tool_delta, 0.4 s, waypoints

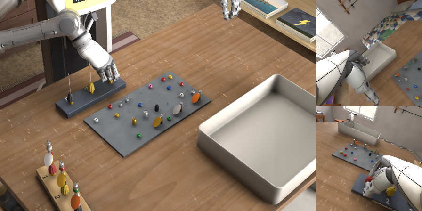R -109 1155 1338, 22 96 17, 66 -3 -75, 6, tips 17 36 122, 18 67 124, 7 48 73, -10 45 66. L 215 880 1364, 0 100 0, -56 0 83, 104, tips 9 10 133, 25 -112 135, 6 -113 135, -11 -113 131. Camera 1203, 3 69 72, 100 -5 0

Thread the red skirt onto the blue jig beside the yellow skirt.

R499500503500500500499m500500500r500500500 L500500500500500500500
